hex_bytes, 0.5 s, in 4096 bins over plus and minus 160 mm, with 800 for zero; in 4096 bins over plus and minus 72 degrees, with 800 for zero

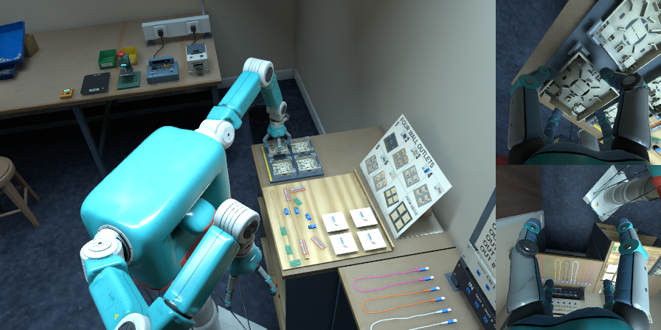R -64 856 517, 0 100 0, 47 0 88, 126, tips 0 -73 123, 72 0 123, 0 72 123, -72 0 123. L 52 1290 1477, -1 100 0, 99 1 15, 81, tips 0 48 123, 47 0 123, 0 -46 123, -47 0 123. Base. Camera 2170, -5 69 72, 100 7 0

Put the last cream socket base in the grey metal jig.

8008008008008008000008008008008008008008008008008008008008067FB90780080080079F80080080080180D80080080080080180D801800800800
